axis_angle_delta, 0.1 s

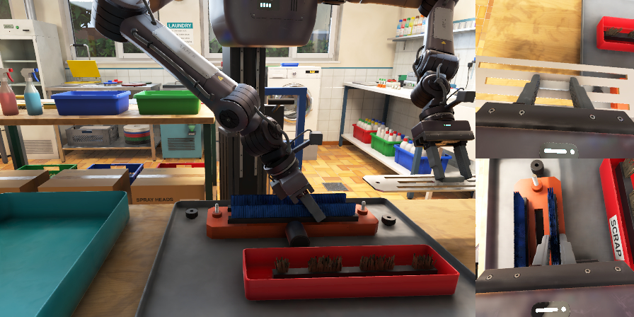R 455 -63 53, 22 55 -81, 94 -33 3, 15. L 532 229 128, 58 -20 -79, -33 -94 0, 49. Base. Camera 945 -440 366, -88 35 -31, 37 93 0

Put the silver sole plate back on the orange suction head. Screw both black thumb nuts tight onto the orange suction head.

right position: 0.1 -0.1 -0.2; rotation: 0.37 0.93 -0.01 1.6; gripper: 0.0
left position: 0.0 0.0 0.0; gripper: 3.9
